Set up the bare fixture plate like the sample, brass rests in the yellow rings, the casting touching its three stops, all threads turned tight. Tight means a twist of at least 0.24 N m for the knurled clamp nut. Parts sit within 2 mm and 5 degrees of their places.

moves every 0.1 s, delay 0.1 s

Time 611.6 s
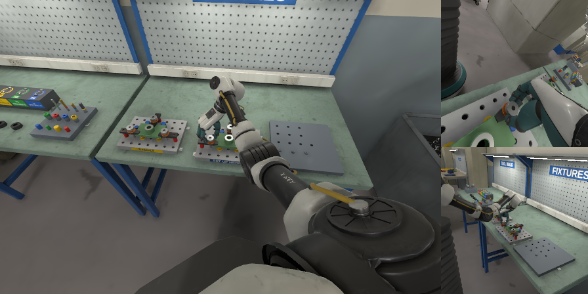C550 R489646386500600500409500459027t516524625i524566625m506566626r490540566l479539560e526602322 E470550

R501498499500531499500t500514496m500495497l501500497
R501498498500546499500t501514497i499492498r500500497l501500497
R500499498500554500500t502514496i499491497m500493497r500500497l501501498
R500499499500556500500t503516496i498490497m500492497r500500497l501500498
R499498499501558500500i498490497m500491497r500500497l500500498
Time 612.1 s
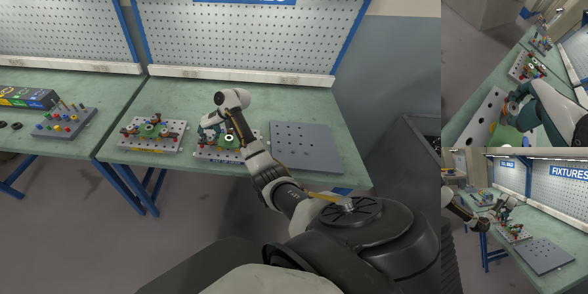C550 R489646386500600499403500524024t514527624i524565626m506566625r490540562l479540556e534614312 E470550

R499498498501558500500r500500497l500500498
R500498498500557500500l500500498
R500499499500558499500r500501497l500501498
R500499499500558499500
R499498498500558499500
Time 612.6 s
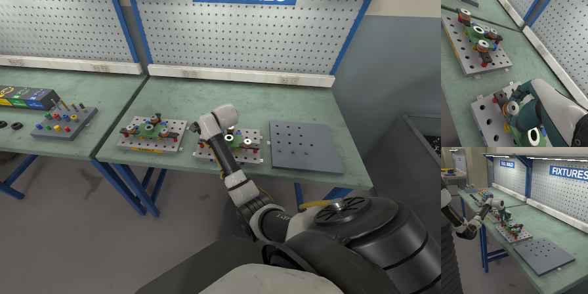C550 R489646386499600500470500595024t515526624i524565626m507566625r491541558l479540553e524624294 E470550

R499498498500557499500t503517495m499492497r499501499l500501499
R499499498500558499500
R499499498499558499500
R499498498499558499500i498489497r500501499
R499498499499558499500
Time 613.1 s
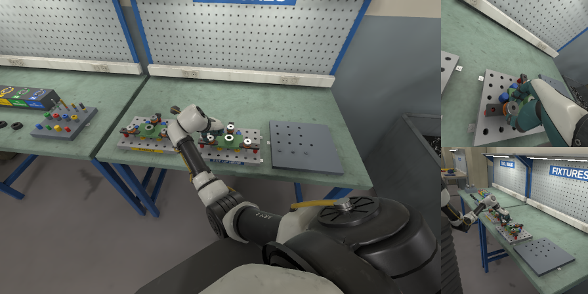C550 R489646387499600500565501576024t515527624i524565626m506565625r490542557l478542552e504619294 E470550

R500498498500549499500
R500498498500528499500
R500498498500510500500
hold
hold
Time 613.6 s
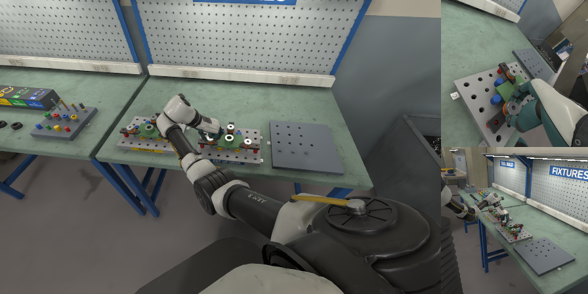C550 R489646386500600500596500529024t515526624i524565626m506565625r490542556l478542551e497607305 E470550

R500498498500503500500t502510497i499493498m500496498
R499498498500501500500t500502500i500499500m500499500
R499498499500481500500t499498500i500502500m500502500
R499498499500458501500t500497500i500504500m500504500
R500498498500446501500t500494500i500508500m500507500r500499501l500499501
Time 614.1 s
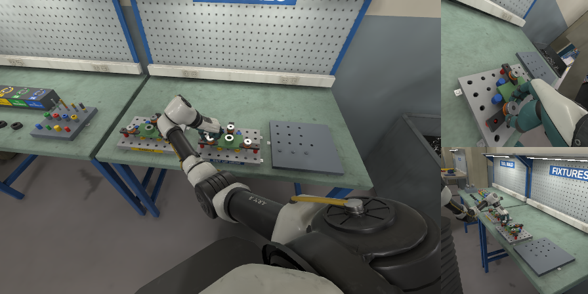C550 R489646386500600500590500544028t515524624i525567626m505567625r490542556l478542551e498608303 E470550

R500498498500443500500i499508499m500506500r500497503l500498504
R500498499501442499500t500498500i499504499r500499506l500499503
R500499499501443500500m501501500r500499505l501498503
R500499499501442500500i500499500l501499504
R500498499500443500500r500500502
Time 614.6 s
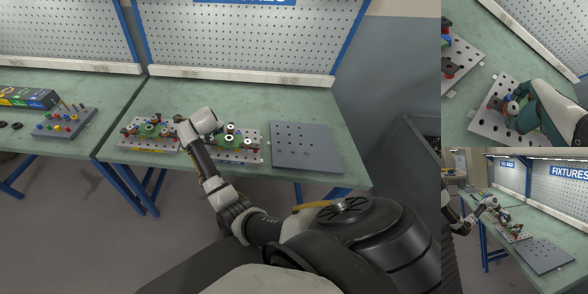C550 R489646387500600500511500599039t515520624i524574625m506573625r490540562l479539555e511623291 E470550

R500498499500442500500r500500502l500501503
R500498499500442500500r500500502l500500502
R500499499500442500500r500500502
R499498499499442501500r500500502
R500498499499442501500
